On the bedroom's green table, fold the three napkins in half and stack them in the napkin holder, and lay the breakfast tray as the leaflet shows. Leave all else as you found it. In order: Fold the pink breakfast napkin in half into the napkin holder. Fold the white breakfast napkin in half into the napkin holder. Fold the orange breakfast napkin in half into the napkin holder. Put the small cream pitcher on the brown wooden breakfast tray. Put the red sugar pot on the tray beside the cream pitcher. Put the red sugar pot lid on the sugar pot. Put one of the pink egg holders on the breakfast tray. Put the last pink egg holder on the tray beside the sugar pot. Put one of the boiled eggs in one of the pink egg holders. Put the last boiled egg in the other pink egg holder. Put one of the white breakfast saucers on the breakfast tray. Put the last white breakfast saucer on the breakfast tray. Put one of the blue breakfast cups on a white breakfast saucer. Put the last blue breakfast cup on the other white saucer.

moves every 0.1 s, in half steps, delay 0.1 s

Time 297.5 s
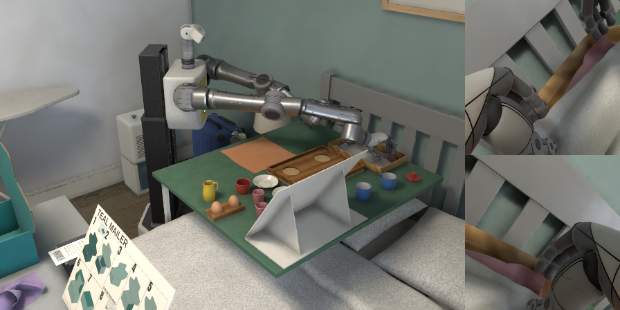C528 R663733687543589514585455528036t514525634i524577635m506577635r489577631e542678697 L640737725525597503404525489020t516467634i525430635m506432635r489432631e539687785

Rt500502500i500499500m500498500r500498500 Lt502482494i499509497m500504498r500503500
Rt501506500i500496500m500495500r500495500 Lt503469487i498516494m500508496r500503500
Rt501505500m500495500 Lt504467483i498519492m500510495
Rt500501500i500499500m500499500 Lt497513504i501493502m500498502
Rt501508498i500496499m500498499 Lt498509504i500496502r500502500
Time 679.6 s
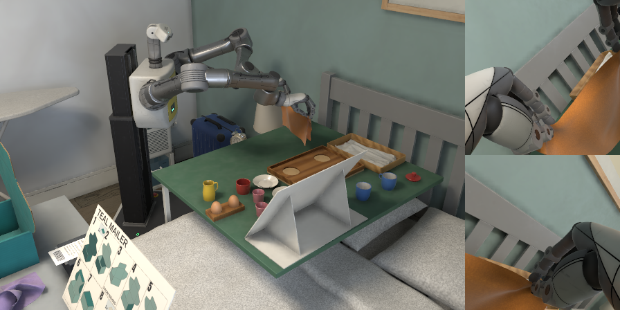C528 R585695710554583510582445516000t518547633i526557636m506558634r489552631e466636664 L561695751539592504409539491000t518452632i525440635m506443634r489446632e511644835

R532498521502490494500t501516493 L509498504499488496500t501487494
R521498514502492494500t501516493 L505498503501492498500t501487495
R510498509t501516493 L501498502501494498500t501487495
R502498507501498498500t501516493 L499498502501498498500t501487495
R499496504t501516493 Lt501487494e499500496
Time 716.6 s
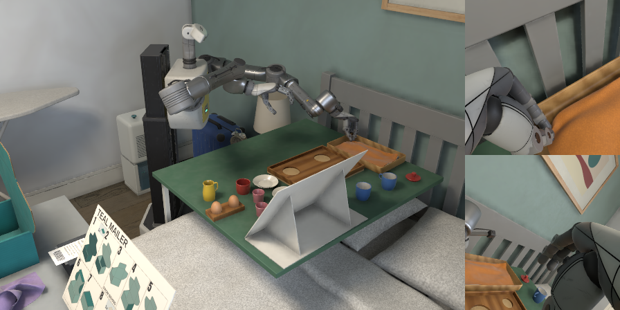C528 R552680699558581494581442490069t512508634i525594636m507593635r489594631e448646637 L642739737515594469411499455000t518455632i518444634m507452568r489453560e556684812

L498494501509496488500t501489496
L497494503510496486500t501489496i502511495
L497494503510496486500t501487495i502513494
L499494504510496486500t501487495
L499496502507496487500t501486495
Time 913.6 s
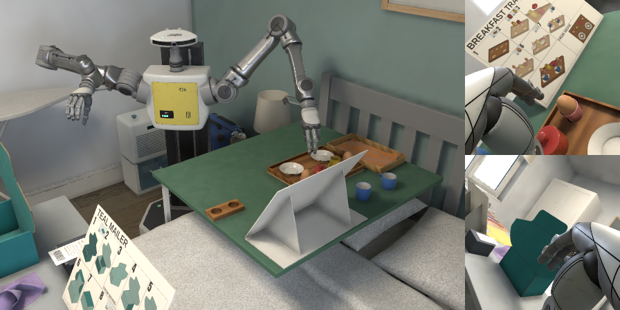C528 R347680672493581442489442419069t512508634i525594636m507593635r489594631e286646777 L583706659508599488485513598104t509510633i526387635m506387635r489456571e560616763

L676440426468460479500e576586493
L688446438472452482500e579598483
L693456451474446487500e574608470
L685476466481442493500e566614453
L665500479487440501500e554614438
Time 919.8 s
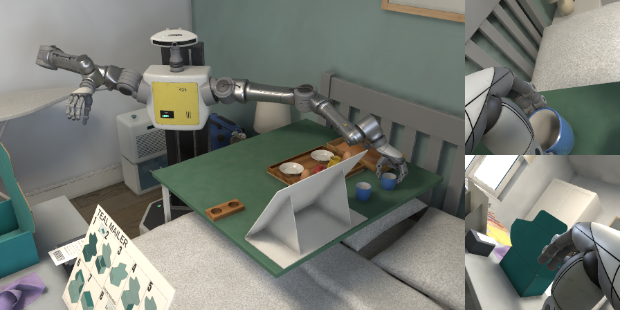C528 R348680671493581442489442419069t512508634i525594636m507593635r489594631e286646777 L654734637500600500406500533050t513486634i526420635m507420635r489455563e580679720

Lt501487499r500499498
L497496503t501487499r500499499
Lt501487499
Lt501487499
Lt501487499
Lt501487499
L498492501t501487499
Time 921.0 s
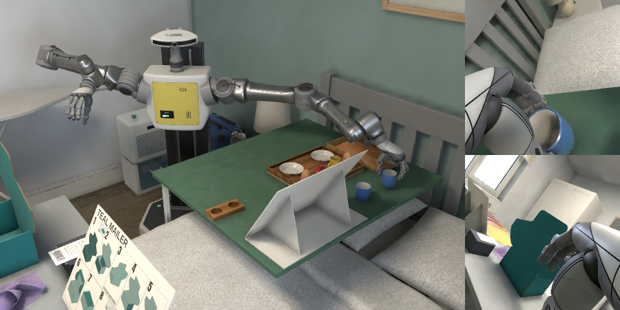C528 R348680671493581442489442419069t512508634i525594636m507593635r489594631e286646777 L654728637500600500405500532050t513486634i526420635m507420635r489454560e580676721

L483434516498488499500t501487499
L479434524500482500500t501487499
L476438527500478500500t501487499
L472444530500476500500t501487499
L471454534500474500500t501487499
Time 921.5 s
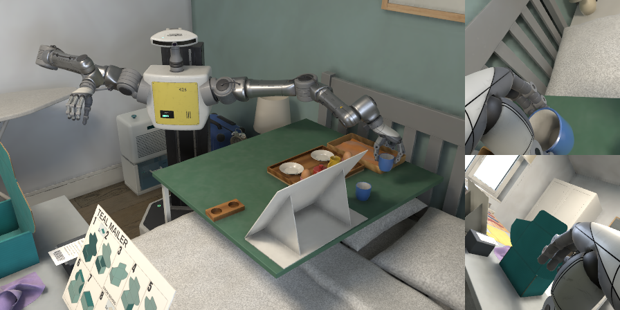C528 R348680671493581442489442419069t512508634i525594636m507593635r489594631e286646777 L649712643501600499401501516050t513486634i526420635m507420635r489454560e582668728

L468468535501472502500t501487499
L466478535501470502500t501487499
L466484535501470502500t501487499
L468486535499470502500t501487499
L468484535500470500500t501487499
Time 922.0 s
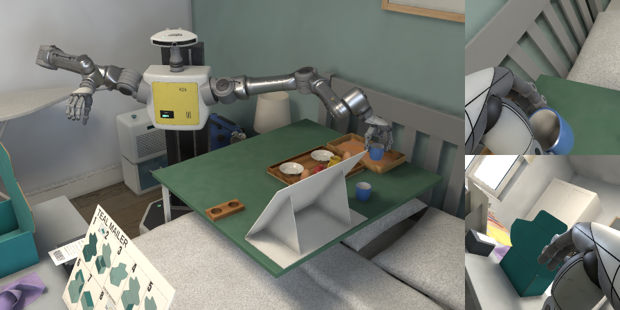C528 R348680671493581442489442419069t512508634i525594636m507593635r489594631e286646777 L641706651500600499401500489050t513486634i526420635m507420635r489454560e583662734

L468484537502470501500t501487499
L468484537501470502500t501487499
L466486536501470502500t501487499
L463488538501470502500t501487499
L460492541501470502500t501487499i499506499m500506499
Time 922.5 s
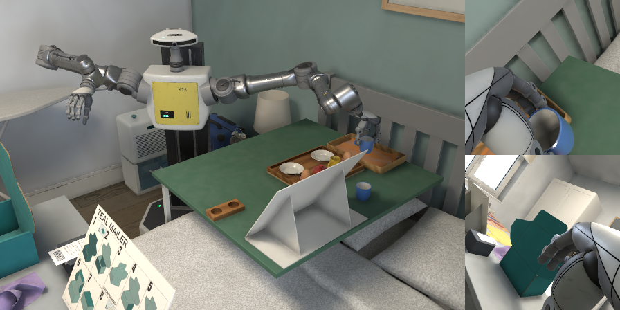C528 R348680671493581442489442419069t512508634i525594636m507593635r489594631e286646777 L632703661501600499408500462050t513486634i526420635m507420635r489454560e583658738

L460496543502470501500t501487499
L459496545502470501500t501487499
L457498547501470502500t501487498
L456498548501470502500t501487498
L456500548501470502500t501487498
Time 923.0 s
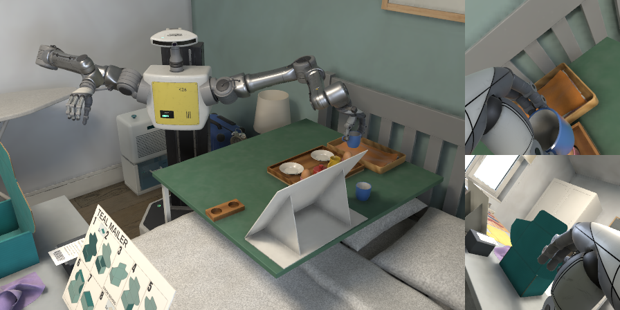C528 R348680671493581442489442419069t512508634i525594636m507593635r489594631e286646777 L621703673501600499421500438050t513486634i526420635m507420636r489454560e583653745

L457500547501470502500t501487499i499507499
L457500547501468502500t500487499
L457502547501468502500t500487499
L457508547501470502500t501487499
L457516547501470502500t501487499
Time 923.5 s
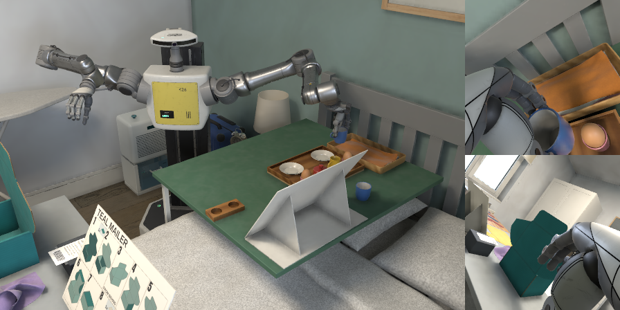C528 R348680671493581442489442419069t512508634i525594636m507593635r489594631e286646777 L610704684501600499442500419050t513486634i526420635m507420636r489454560e581648751

L459524547501472502500t501487499
L459532547501472502500t501487499
L460538543501474502500t501487499
L469540533501480502500t501487499e501500511
L483536518499488502500t501487499
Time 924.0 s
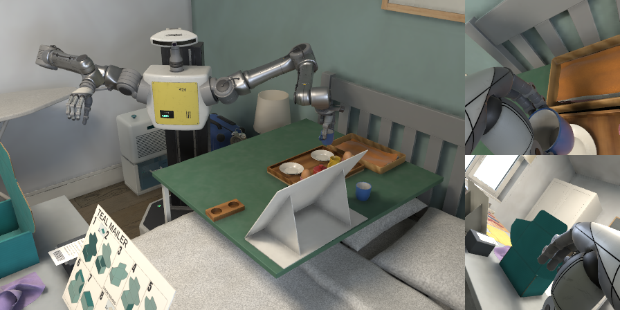C528 R347680672493581442489442419069t512508634i525594636m507593635r489594631e286646777 L600713695501600500462500407050t513486634i526420635m507420636r489454560e580644756

L492534508499494502500t501487499
L497534505499496502500t501487499e495494488
L497534505499496502500t501487499e489480480
L497534505500496500500t501487499i499506499e484472475
L497528503500498500500t501487499e484474475
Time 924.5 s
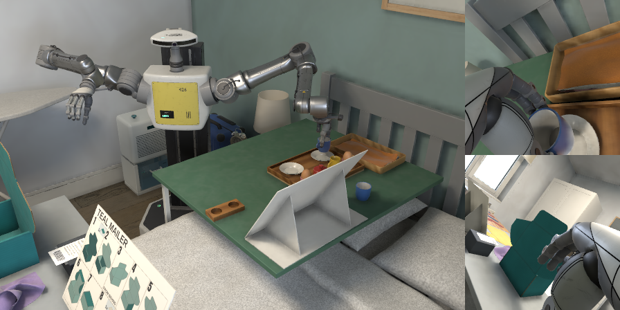C528 R348680671493581442489442419069t512508634i525594636m507593635r489594631e286646777 L599723697500600500467500406050t513486634i526420635m507420636r489454560e578641753

L497520503t500487499e489484480
L497510503t500487499e494492490
Lt500487498e499498496
Lt500487498
Lt500487498
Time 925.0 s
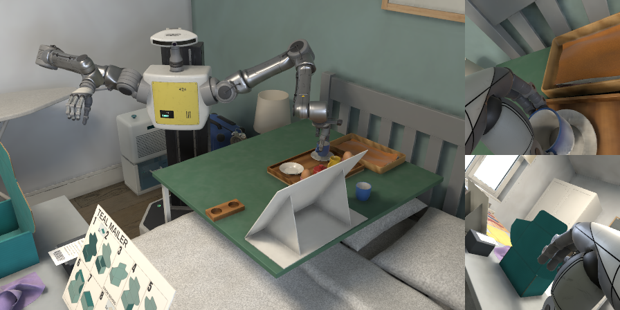C528 R348680672493581442489442419069t512508634i525594636m507593635r489594631e286646777 L599726697500600500467500406050t513486634i526420635m507420636r489454560e577639750

Lt500487499
Lt500487499
Lt500487499
L501498502t500487499
Lt500487499
Lt500487499
Lt500487499
Lt500487499
Lt500487499
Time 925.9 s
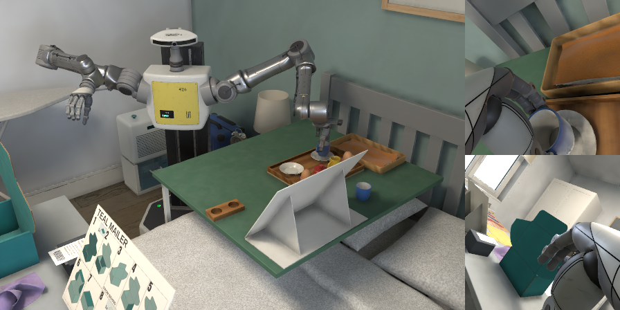C528 R348680672493581442489442419069t512508634i525594636m507593635r489594631e286646777 L599727697500600500467500406050t513486634i526420635m507420636r489454560e577639750

L498500501500502500500t500487498
L498504501500506500500t500487498
L499506504t500487499
L499504504t500487499
L499504502t500487499
L498506501t500487499
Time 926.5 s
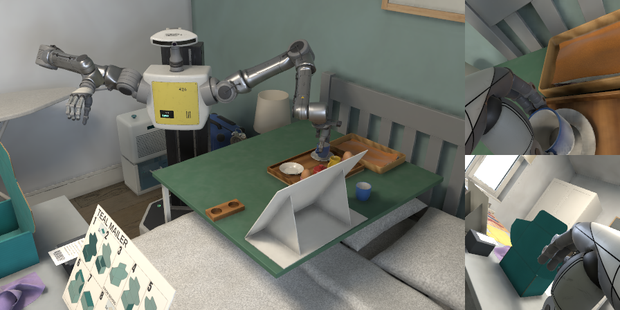C528 R347680672493581442489442419069t512508634i525594636m507593635r489594631e286646777 L599728697500600500464500407050t513486634i526420635m507420636r489454560e577639750

L499506502t500487499
L499504502t500487499
L499504502t500487499
L498504501t500487498
L499506502t500487498
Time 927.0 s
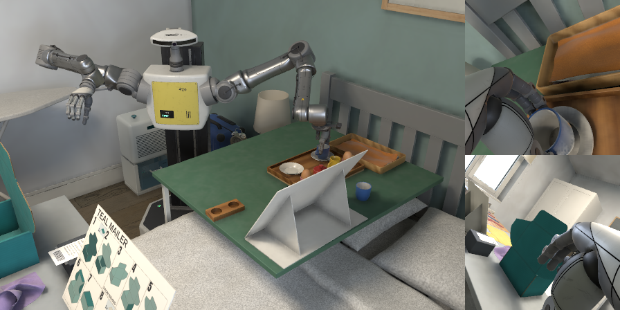C528 R348680672493581442489442419069t512508634i525594636m507593635r489594631e286646777 L599731697500600500464500407050t513486634i526420635m507420636r489454560e578641750

L499504502t500487498
L499502504t500487499m500507498
Lt500487499
Lt500487499
Lt500487499
Lt500490499i499504499m500505499
Lt500497500i500501500m500502500
Lt500501500i500499500m500499500
hold
Li500499500m500499500
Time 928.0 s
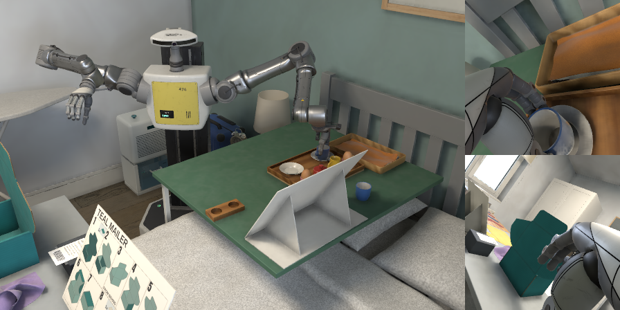C528 R347680672493581442489442419069t512508634i525594636m507593635r489594631e286646777 L599732697500600500464500407053t512488634i526419635m507419636r489454560e578641750

Lt500501500i500499500m500499500
Lt500503500i500497500m500497500
Lt499506500i500492500m500492500r500501503
Lt499508500i500488500m500488500r500502506
Li500489500m500489500r500503507
Lt500502500r500501506
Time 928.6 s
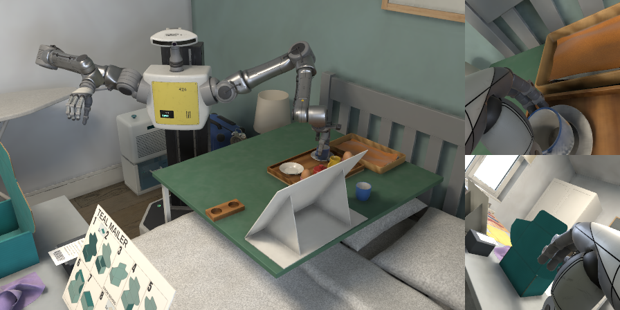C528 R347680672493581442489442419069t512508634i525594636m507593635r489594631e286646777 L599732697500600500464500407073t511496634i526406636m507407636r489456566e578641750

Lt500499500r500500505
Lt500499500i500499500m500498500
L498492501
L498482501
L499468502
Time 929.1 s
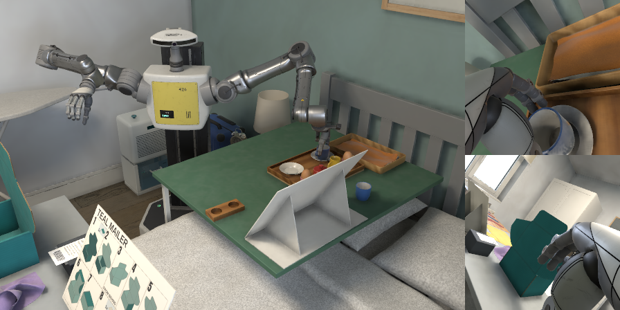C528 R348680671493581442489442419069t512508634i525594636m507593635r489594631e286646777 L599730697500600500464500407075t511495634i526404636m507403636r489456571e577640750

L500454500500502500500
L503444488500508500500
L508440477500514500500
L507460483500510500500
L502486494
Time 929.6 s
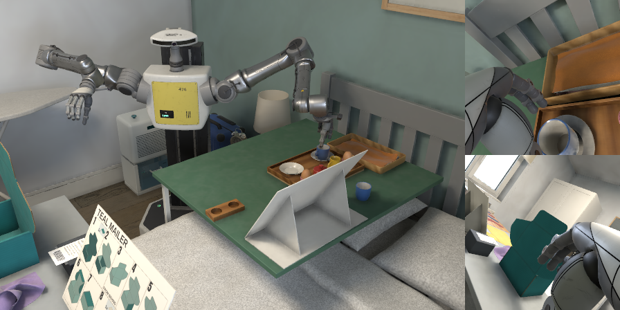C528 R347680672493581442489442419069t512508634i525594636m507593635r489594631e286646777 L600717693500600500458500409075t511495634i526404636m507403636r489456571e576637751

hold
hold
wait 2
L506476479500514500500
L514456456500528500500e507516487
L516462448500532500500e510524484
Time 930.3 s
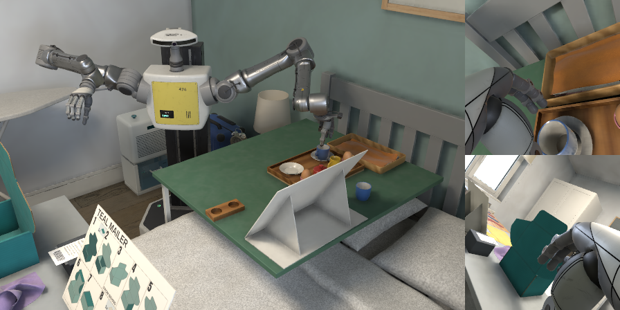C528 R347680672493581442489442419069t512508634i525594636m507593635r489594631e286646777 L601714690500600500452500413075t511495634i526404636m507403636r489456571e577639750

L515480452500534500500e516536486
L515492452498536499500
L515496452499536498500
L515496452499536498500
L515496452498536499500
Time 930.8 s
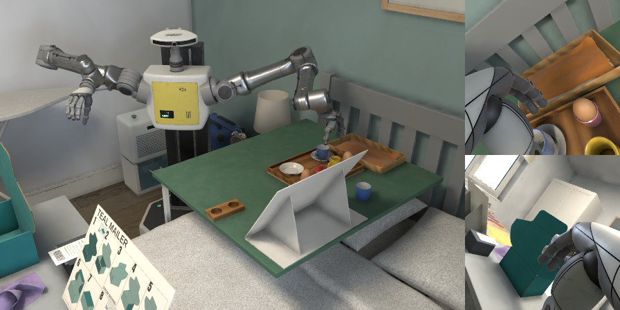C528 R348680672493581442489442419069t512508634i525594636m507593635r489594631e286646777 L606710676500600501426500432075t511495634i526404636m507403636r489456571e581650746

L515496452498536499500
L515496452498536499500
L513496452499536498500
L513496452499536498500
L515498452498536499500
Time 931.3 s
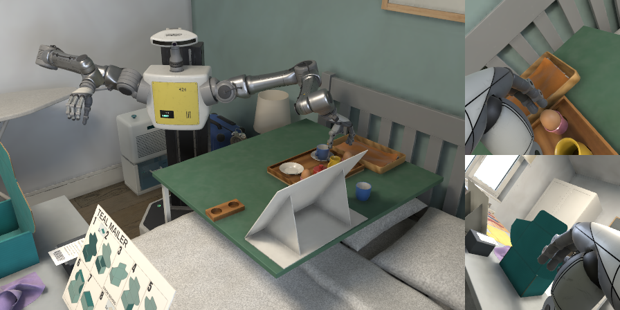C528 R348680672493581442489442419069t512508634i525594636m507593635r489594631e286646777 L610710663500600501408500460075t511495634i526404636m507403636r489456571e585663741

L515502452498536499500
L515504452499536498500
L515504452499536498500
L515506452496536499500
L513506452496536499500
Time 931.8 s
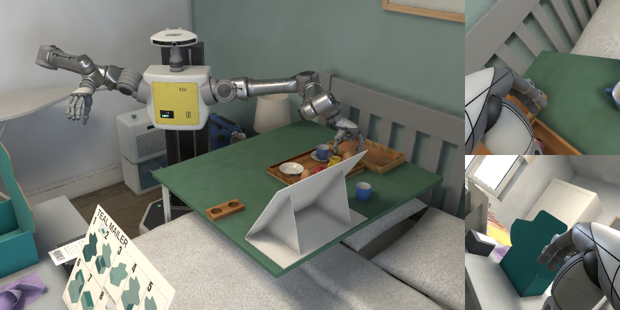C528 R348680671493581442489442419069t512508634i525594636m507593635r489594631e286646777 L614711650500600501400500492075t511495634i526404636m507403636r489456571e585671736

L513506452498536499500
L514506454498536499500
L515506452498536499500e496530476
L515506452497536497500e495530478
L513508452496536499500e494528476
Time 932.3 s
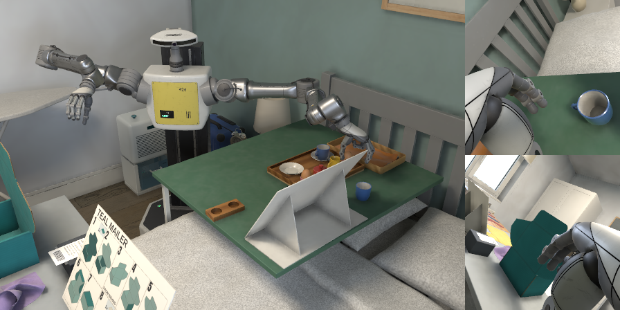C528 R348680672493581442489442419069t512508634i525594636m507593635r489594631e286646777 L618713636499600501403499525075t511495634i526404636m507403636r489456571e584678730

L513508452498536499500
L515516452498534499500
L515528452496530499500
L511534459496524499500
L508534469499516498500
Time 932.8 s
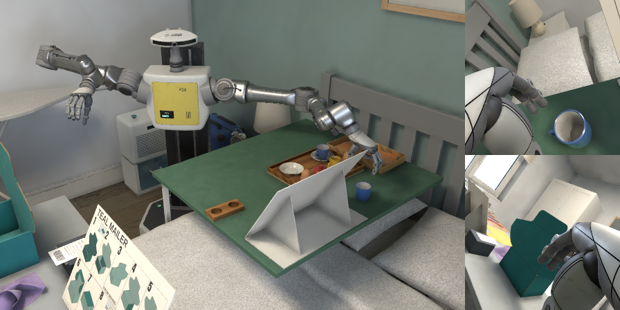C528 R348680671493581442489442419069t512508634i525594636m507593635r489594631e286646777 L623718623499600500415499553075t511495634i526404636m507403636r489456571e581685722

L505524481499508498500
L501514490498504499500
L499504498
hold
hold
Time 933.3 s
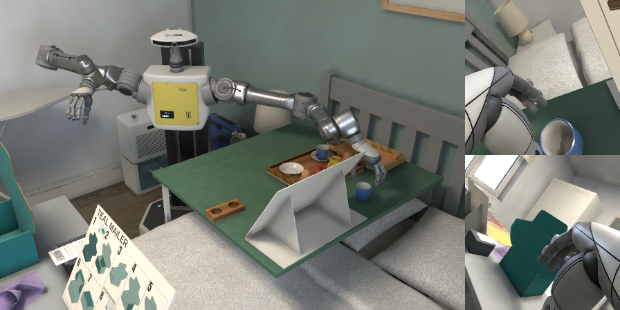C528 R348680672493581442489442419069t512508634i525594636m507593635r489594631e286646777 L624724619499600500418499558075t511495634i526404636m507403636r489456571e580688720

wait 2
L499500502
L499502502
L499508502
L499512502
L499518502
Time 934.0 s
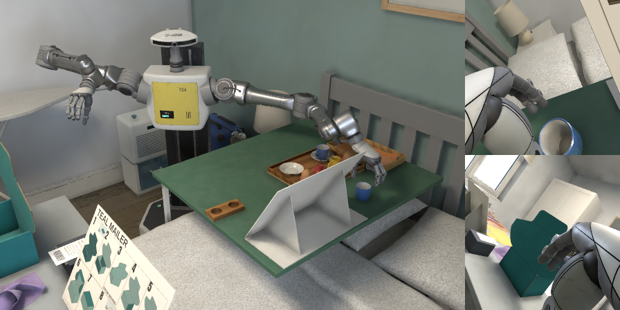C528 R348680672493581442489442419069t512508634i525594636m507593635r489594631e286646777 L624725619500600500418500558075t511495634i526404636m507403636r489456571e580689720

L501522504501500498500
L501524504
L499524502
L498520501498500499500
L498516501
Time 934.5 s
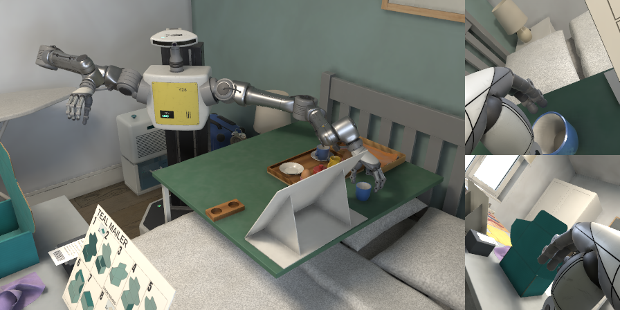C528 R348680672493581442489442419069t512508634i525594636m507593635r489594631e286646777 L624732619500600500418500558075t511495634i526404636m507403636r489456571e580692720

L499508504
L499504502
hold
L498498501
Lt500498500i500501500m500502500
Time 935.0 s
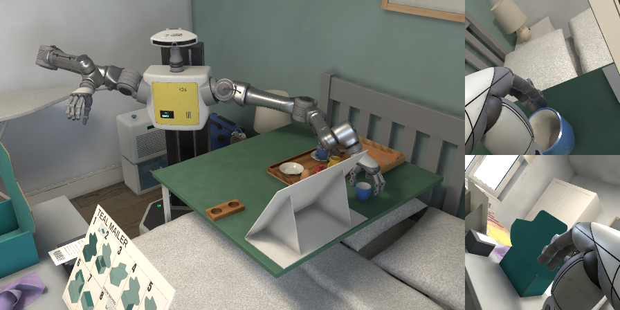C528 R348680671493581442489442419069t512508634i525594636m507593635r489594631e286646777 L624734619500600500418500558075t511495634i526404636m507403636r489456571e580693721

Lt501495500i500505500m500505500
Lt501495500
Lt501495500i500505500m500505500
Lt501495500i500505500m500505500
Lt501495500i500505500m500505500
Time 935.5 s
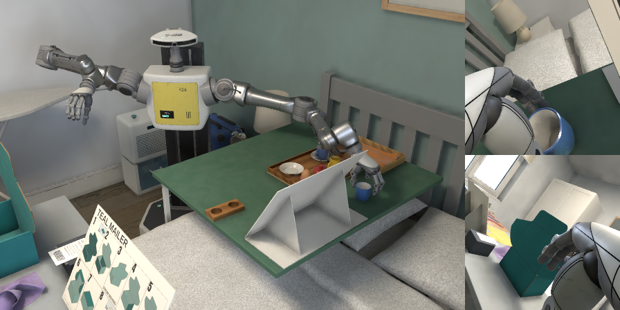C528 R348680671493581442489442419069t512508634i525594636m507593635r489594631e286646777 L624734619500600500418500558062t512489634i526411636m507410636r489456571e580693721

Lt501495500i500505500m500505500
Lt500501500i500505500m500506500
Li500505500m500506500
Li500505500m500506500
Li500505500m500506500
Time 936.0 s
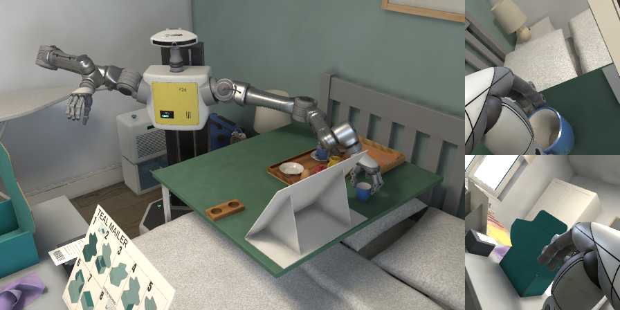C528 R348680671493581442489442419069t512508634i525594636m507593635r489594631e286646777 L624734619500600500418501558054t512488634i526418636m507419636r489456571e580693721

Lt500496500i499501500m500501499
Lt501490500i499502500m500502499r500500499
Lt501485499i499503499m500503498r500500497
Lt501487499i500505499m500505499
Lt501487499i500507499m500507499r500500497
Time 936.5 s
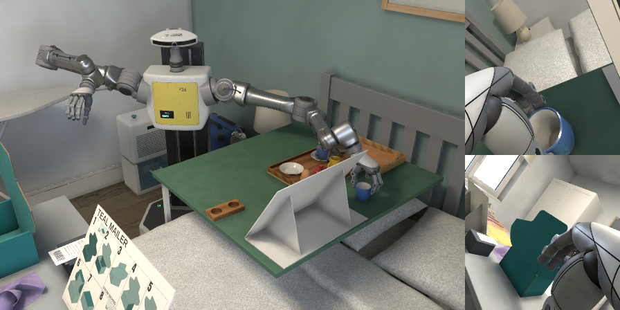C528 R348680672493581442489442419069t512508634i525594636m507593635r489594631e286646777 L624734619500600500418500558051t513486634i526418635m507419635r489456568e580693721

Lt500488499m500508498r500500497
Lt500488499r500500497
Lt500487499i499507499r500499497
Lt500487499m499506499r500499497
Lt500487499r500499497
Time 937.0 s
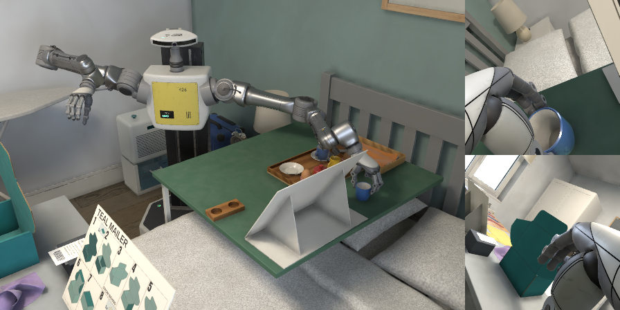C528 R348680671493581442489442419069t512508634i525594636m507593635r489594631e286646777 L624734619500600500418500558050t513486634i526419636m507420635r489455564e580693721

Lt500487499r500499497
L497492503t500487499
L497484503t500487499r500499498
L499470504t500487499
L497458505500502500500t500487498
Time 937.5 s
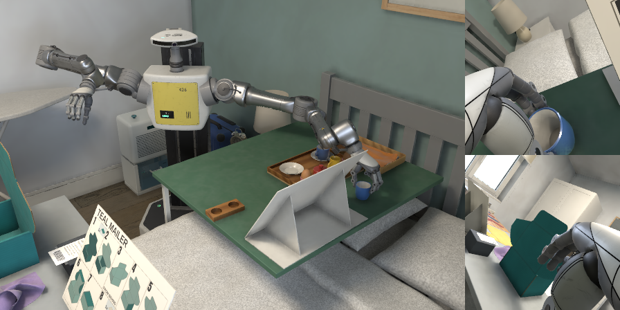C528 R348680671493581442489442419069t512508634i525594636m507593635r489594631e286646777 L624732619500600500418500558050t513486634i526419636m506420636r489454560e580692721

L495444513500508500500t500487498
L491436520500514500500t500487499
L487434527500522500500t500487499m501506498
L486436531502528501500t500487499e514448541
L485444535501532502500t500487499
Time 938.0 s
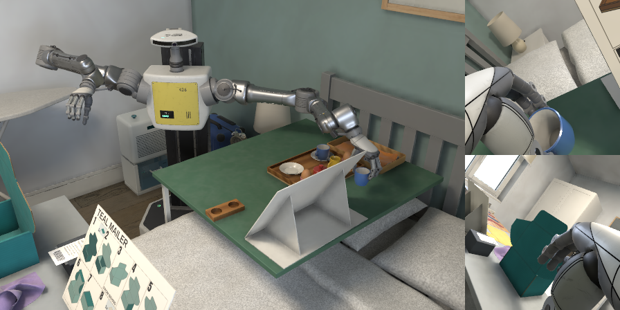C528 R348680672493581442489442419069t512508634i525594636m507593635r489594631e286647777 L622717624501600500428501570050t513486634i526419636m507420635r489454560e584682728

L480454536499534502500t500487499
L477464533499536502500t500487499
L475474531499536502500t500487499
L475480531499536502500t500487499
L475484533500536500500t500487499
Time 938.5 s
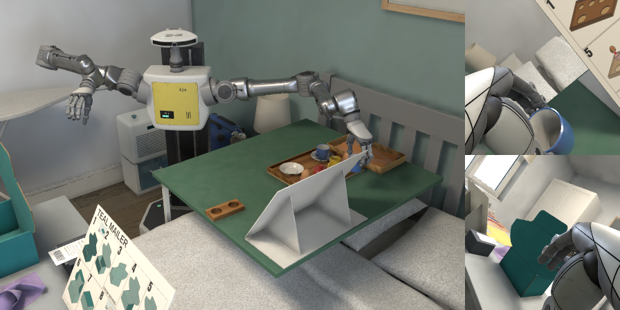C528 R348680671493581442489442419069t512508634i525594636m507593635r489594631e286647777 L616709632500600500455500589050t513486634i526419636m507421635r489454560e585667742

L471484532500536500500t500487499
L470482529501536502500t500487499e465392514
L472482530499536502500t500487498e467412508
L475482531499536502500t500487498m500505499e477444510
L475484531499534502500t499487499e488470513
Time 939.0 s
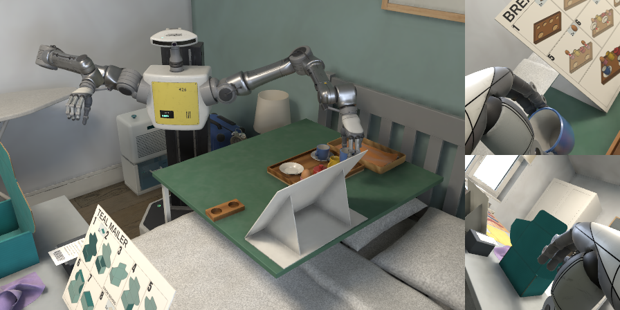C528 R347680671493581442489442419069t512508634i525594636m507593635r489594631e286646777 L609705639501600500487500599050t513486634i526419636m507420635r489454560e578642746

L473488530499534502500t499487499
L470490527499536502500t499487499
L470494527502536501500t499487499
L471494525502536501500t499487499
L471494525501536502500t499487499
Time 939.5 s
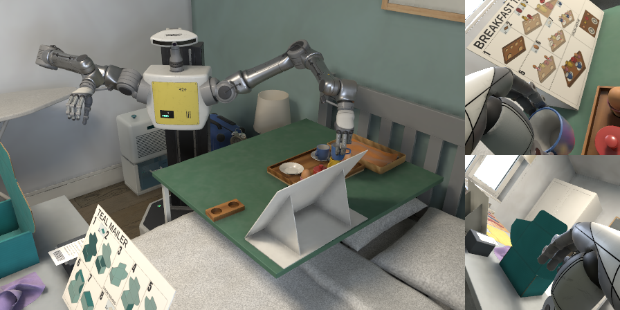C528 R348680671493581442489442419069t512508634i525594636m507593635r489594631e286646777 L601704646501600500519500598050t513486634i526419636m507420636r489454560e577639750

L469494525499536502500t499487499
L469494525500536500500t499487499
L469494525502536501500t499487498
L471496525502536501500t499487498
L471496523501536502500t499487498
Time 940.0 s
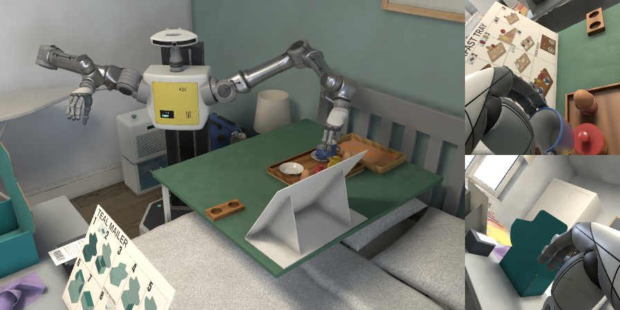C528 R348680672493581442489442419069t512508634i525594636m507593635r489594631e286646777 L593703652501600500550500586050t513486634i526419636m507420636r489454560e577640752

L469496523501536502500t499487499
L470498521500536500500t499487499
L470500521500536500500t499487499
L470498519502536501500t499487499
L470498519501536502500t499487499
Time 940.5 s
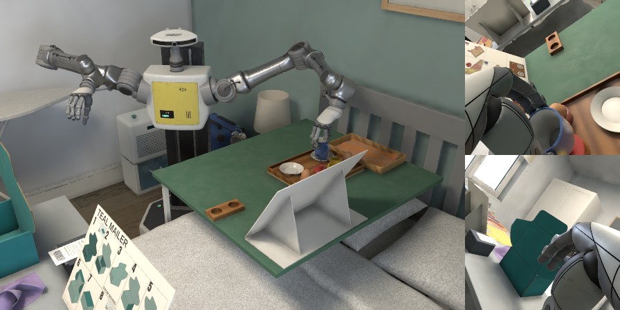C528 R348680672493581442489442419069t512508634i525594636m507593635r489594631e286646777 L586703657501600500576500565050t513486634i526419636m507420636r489454560e579642752

L473500518501536502500t499487499
L473500518502536501500t499487498
L471500517502536501500t499487498
L471498517500536500500t499487498
L471500517500536500500t499487499
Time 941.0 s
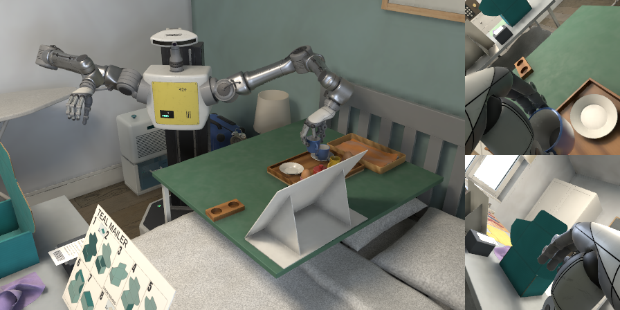C528 R348680671493581442489442419069t512508634i525594636m507593635r489594631e286646777 L578703661500600500593500537050t513486634i526419636m507420636r489454560e580646749

L471502517502536501500t499487499
L473504516502534501500t499487499
L476506514500534500500t499487499
L476508512500536500500t499487499
L477510510500536500500t499487499
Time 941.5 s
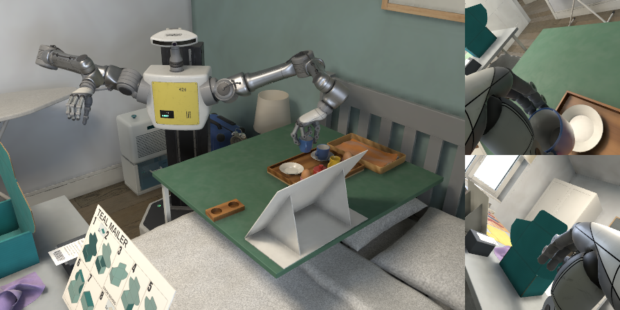C528 R348680672493581442489442419069t512508634i525594636m507593635r489594631e286646777 L572705665500600500600500504050t513486634i526419636m507420636r489454560e582651746

L477512510502536501500t499487498
L477510510502536501500t499487498
L477510510500534500500t499487498
L477510510500534500500t499487499
L477512510500536500500t499487499
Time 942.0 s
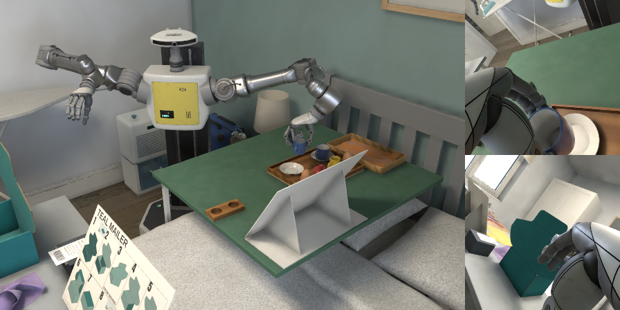C528 R348680671493581442489442419069t512508634i525594636m507593635r489594631e286646777 L566709667500600500596500472050t513486634i526419636m507420636r489454560e583657741

L477516510500536500500t499487499
L481522509502534501500t499487499
L483530508502534501500t499487499
L486540507500534500500t499487499
L488546505500532500500t499487498
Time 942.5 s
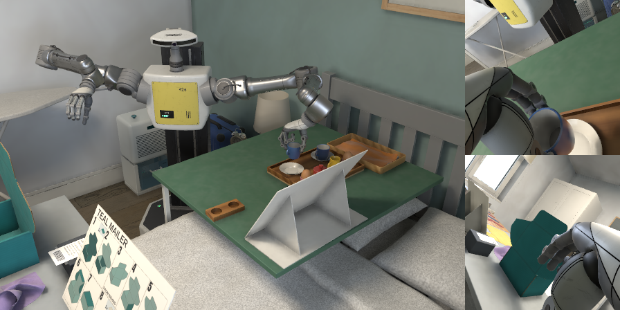C528 R348680671493581442489442419069t512508634i525594636m507593635r489594631e286646777 L561717668500600500581500442050t513486634i526419636m507420636r489454560e584665736

L493544504500520500500t499487498
L497538503500508500500t499487498
L499526504t499487499
L499516504t499487499
Lt499487499
